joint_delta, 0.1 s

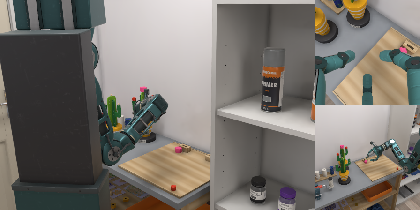R joints 39 8 113 67 -90 85, 510 -132 174, 68 5 -74, -33 -87 -36, 50, tips 0 -33 152, 28 16 152, -29 17 153. Torso joints 713. Base. Camera -955 -390 724, 94 14 -30, 13 -99 -3

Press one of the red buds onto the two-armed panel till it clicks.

R556457528455459406501t500500500i500501500m500500500 B500500500
